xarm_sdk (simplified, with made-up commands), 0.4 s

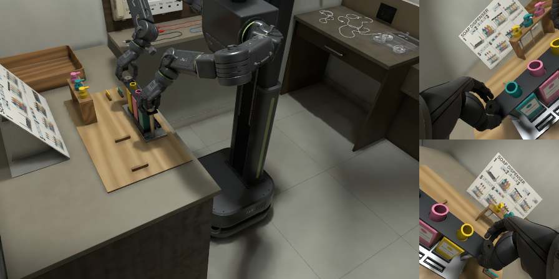R 461 -131 955, -2 0 -100, 100 -7 -2, 32, tips 12 17 105, 20 62 105, 6 62 105, -9 35 52, -18 33 47. L 463 90 952, -1 -1 -100, -100 4 1, 33, tips 13 -17 104, 20 -62 105, 5 -62 105, -8 -34 53, -18 -33 48. Base. Camera 818 1045 1698, -41 -63 -66, -86 51 4
right.set_servo_cartesian([461.1, -131.0, 954.6, -179.1, 0.1, 86.2])
right.set_gripper_position(340)
right.move_thumb(12.2, 16.9, 104.5)
right.move_index(19.8, 61.6, 105.0)
right.move_middle(5.7, 61.9, 105.3)
right.move_ring(-8.6, 34.9, 52.0)
right.move_little(-18.2, 33.1, 47.5)
left.set_servo_cartesian([462.7, 90.0, 951.9, 179.7, -0.6, -92.1])
left.set_gripper_position(344)
left.move_thumb(13.1, -16.9, 104.4)
left.move_index(19.7, -62.1, 105.3)
left.move_middle(5.4, -62.1, 105.0)
left.move_ring(-8.2, -33.9, 52.8)
left.move_little(-18.4, -33.0, 47.9)
base.move(0.0, 0.0, 0.0)

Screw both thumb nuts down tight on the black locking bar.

right.set_servo_cartesian([462.4, -134.3, 954.6, -180.0, 0.1, 125.8])
right.set_gripper_position(341)
right.move_thumb(12.3, 16.7, 104.5)
right.move_index(19.7, 61.3, 105.0)
right.move_middle(5.7, 62.0, 105.3)
right.move_ring(-8.6, 34.9, 54.2)
right.move_little(-18.2, 33.1, 48.5)
left.set_servo_cartesian([461.5, 90.4, 952.1, 179.8, -0.2, -45.6])
left.set_gripper_position(350)
left.move_thumb(12.9, -16.7, 104.4)
left.move_index(19.5, -62.6, 105.4)
left.move_middle(5.4, -62.6, 104.9)
left.move_ring(-8.2, -33.8, 55.1)
left.move_little(-17.4, -33.0, 48.9)
base.move(0.0, -0.1, 0.0)
